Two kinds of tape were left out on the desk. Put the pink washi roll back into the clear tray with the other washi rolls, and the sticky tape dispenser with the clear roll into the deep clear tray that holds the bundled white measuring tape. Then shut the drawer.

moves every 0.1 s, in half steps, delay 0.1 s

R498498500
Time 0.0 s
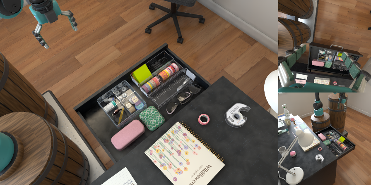C561 R411662405500600500578500563116

R510502494498500500500
R528508486497500497494
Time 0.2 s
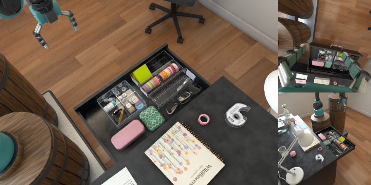C561 R412662405500600499578500563116

R556518474493500494500
R584526461488500489489
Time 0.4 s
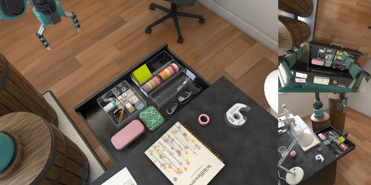C561 R417664402502600497578500563116

R603532451484500488500
R610534446485500486484
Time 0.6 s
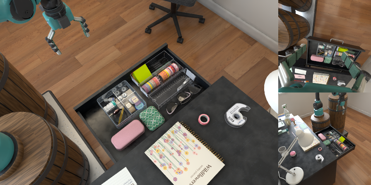C561 R428668397506599492578500563113

R612536447485500486500
R612534447483500486492
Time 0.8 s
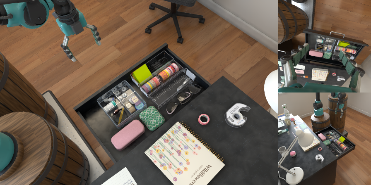C561 R437671393509599488578500563100

R614534447483500486500
R614536447483500486495
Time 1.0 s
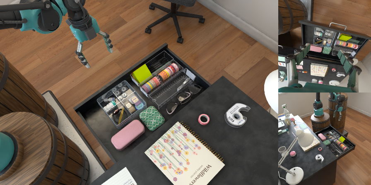C561 R453676386515597481578500563096

R614534447483500486500
R612534447485500486494
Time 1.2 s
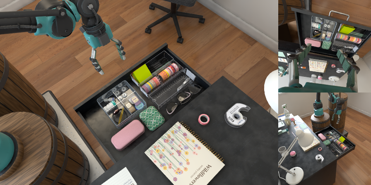C561 R462679382518596477578501563091

R612534447485500486500
R612534445483500484495
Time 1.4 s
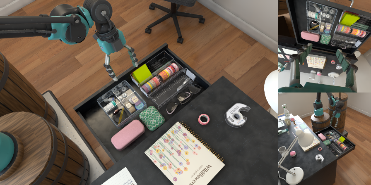C561 R477684375523593471578501563085

R612534447483500484500
R612534447483500486495
